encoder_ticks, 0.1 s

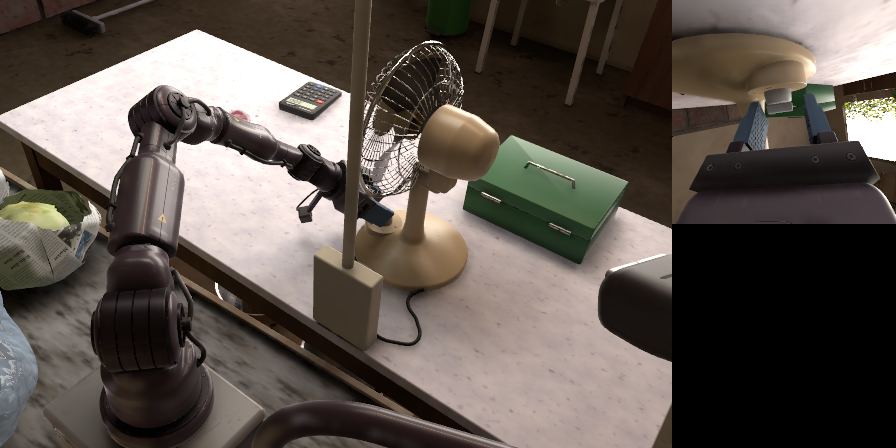R joints -46 72 -43 82 -24 19 98, 557 65 69, 58 -50 -64, 65 76 0, 47. Camera -228 -420 833, 60 45 -66, 62 -79 3
1521,2865,1557,2980,1776,2262,3160,47

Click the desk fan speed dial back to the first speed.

1468,2827,1552,3012,1782,2296,3164,80
